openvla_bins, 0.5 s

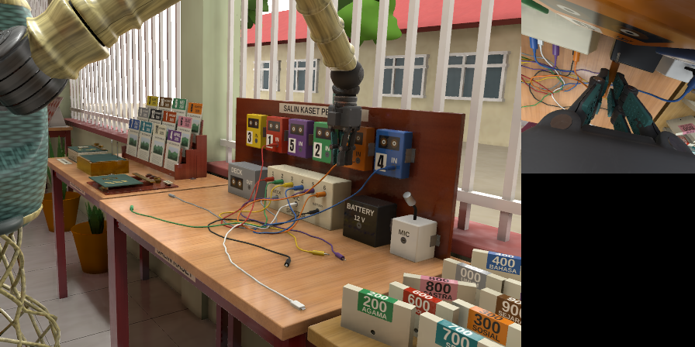R 225 -41 1317, -3 98 19, 58 17 -80, 10. Base. Camera 425, 3 -98 -18

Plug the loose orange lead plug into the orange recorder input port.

135 126 135 128 128 128 1 128 128 128
